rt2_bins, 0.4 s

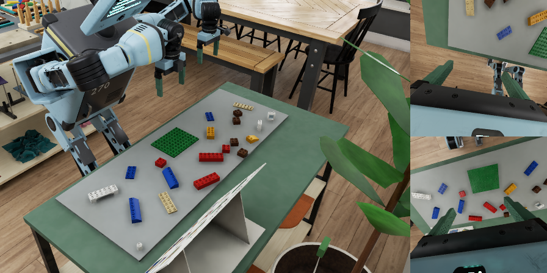R 433 18 291, 0 0 -100, 0 100 0, 110. L 327 398 247, 0 0 -100, 0 -100 0, 110. Base. Camera 1198 -858 938, -45 66 -60, 81 59 4

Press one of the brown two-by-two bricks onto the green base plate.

0 128 128 128 128 128 128 0 128 128 128 128 128 128 0 142 140 129
